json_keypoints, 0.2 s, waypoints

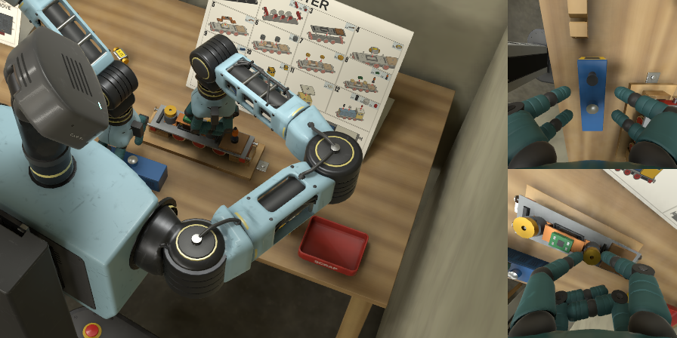R 433 -39 92, 0 0 -100, 59 -81 0, 23, tips 18 -20 131, 19 19 131, -19 -19 81, -19 12 105. L 304 89 62, 0 0 -100, 98 17 0, 54, tips 19 35 118, 19 -35 118, -19 -35 118, -19 35 118. Base. Camera -388 -540 1459, 48 24 -84, 52 -85 6
{"right": {"points": [432.8, -39.3, 211.7, 419.7, -21.6, 91.7, 445.3, -56.8, 91.6], "thumb": [18.2, -20.2, 131.0], "index": [18.6, 19.4, 131.3], "middle": [-18.6, -19.2, 81.0], "ring": [-18.6, 12.0, 104.7]}, "left": {"points": [303.6, 89.1, 182.5, 340.0, 95.3, 62.5, 267.5, 82.5, 62.5], "thumb": [18.6, 35.2, 117.9], "index": [18.6, -34.6, 117.8], "middle": [-18.6, -34.8, 117.8], "ring": [-18.6, 34.9, 117.9]}, "base": [0.0, 0.0, 0.000]}

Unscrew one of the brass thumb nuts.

{"right": {"points": [432.4, -39.3, 211.1, 424.7, -29.1, 91.2, 439.5, -49.4, 91.1], "thumb": [19.4, -10.1, 129.6], "index": [18.6, 5.5, 129.8], "middle": [-18.6, -21.3, 85.3], "ring": [-18.6, 21.1, 91.7]}, "left": {"points": [303.6, 89.2, 182.5, 340.1, 95.5, 62.5, 267.3, 82.6, 62.5], "index": [18.6, -34.0, 117.8], "middle": [-18.6, -35.0, 117.9], "ring": [-18.6, 35.0, 117.8]}, "base": [-0.1, 0.0, 0.000]}
